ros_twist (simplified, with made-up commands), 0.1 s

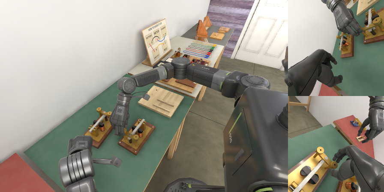R 499 -60 103, 1 -1 -100, 0 100 -1, 26, tips 15 27 124, 24 68 125, 6 69 125, -10 40 66, -21 39 59. L 571 130 162, 33 2 -94, -45 88 -14, 25, tips 15 -19 124, 15 -74 125, 6 -44 75, -10 -40 66, -21 -39 60. Base. Camera 268 327 713, 23 -71 -66, -95 -32 0

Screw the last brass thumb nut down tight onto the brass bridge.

right_twist: {linear: {x: 0.000, y: 0.000, z: 0.000}, angular: {x: 0.00, y: 0.00, z: 0.00}}
right_gripper: {position: 0.021}
right_thumb: {thumb_x: 0.000, thumb_y: 0.000, thumb_z: 0.000}
right_index: {index_x: 0.000, index_y: -0.011, index_z: 0.000}
right_middle: {middle_x: 0.000, middle_y: 0.000, middle_z: 0.000}
right_ring: {ring_x: 0.000, ring_y: 0.000, ring_z: 0.000}
right_little: {little_x: 0.000, little_y: 0.000, little_z: 0.000}
left_twist: {linear: {x: 0.000, y: 0.000, z: 0.000}, angular: {x: 0.00, y: 0.00, z: 0.00}}
left_gripper: {position: 0.025}
left_thumb: {thumb_x: 0.000, thumb_y: 0.000, thumb_z: 0.000}
left_index: {index_x: 0.000, index_y: 0.000, index_z: 0.000}
left_middle: {middle_x: 0.000, middle_y: 0.000, middle_z: 0.000}
left_ring: {ring_x: 0.000, ring_y: 0.000, ring_z: 0.000}
left_little: {little_x: 0.000, little_y: 0.000, little_z: 0.000}
cmd_vel: {linear: {x: 0.000, y: 0.000}, angular: {z: 0.00}}
